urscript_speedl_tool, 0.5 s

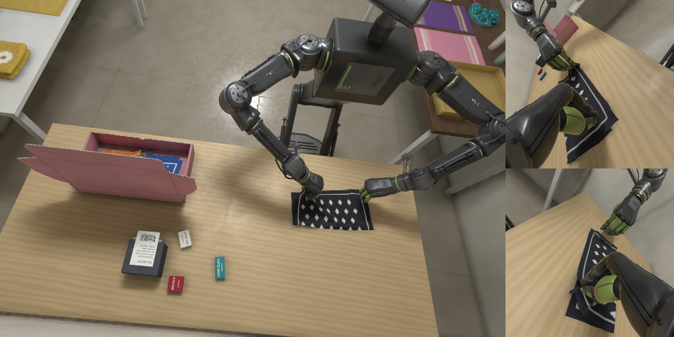R 326 1028 401, 0 100 -8, 100 -1 -8, 0, tips 14 39 125, 24 50 126, 4 52 126, -12 47 122, -28 49 109. L 566 1028 393, -3 100 -6, 100 2 -9, 0, tips 14 -40 124, 21 -49 125, 4 -49 125, -12 -50 122, -28 -53 109. Base. Camera 1082, 9 90 42, 100 -10 0

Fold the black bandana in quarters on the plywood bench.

speedl(in_tool([0.000, 0.000, 0.000, 0.00, 0.00, 0.00]), a=5) # right
rq_move(255) # right
set_thumb([0.000, 0.000, 0.000]) # right
set_index([0.000, 0.000, 0.000]) # right
set_middle([0.000, 0.000, 0.000]) # right
set_ring([0.000, 0.000, 0.000]) # right
set_little([0.000, 0.000, 0.000]) # right
speedl(in_tool([0.022, -0.007, 0.013, -0.02, 0.01, 0.00]), a=5) # left
rq_move(181) # left
set_thumb([0.001, 0.041, 0.001]) # left
set_index([0.000, -0.035, 0.001]) # left
set_middle([0.000, -0.031, 0.001]) # left
set_ring([0.000, -0.037, 0.000]) # left
set_little([-0.001, -0.034, 0.002]) # left
set_base([0.000, 0.000, 0.000])
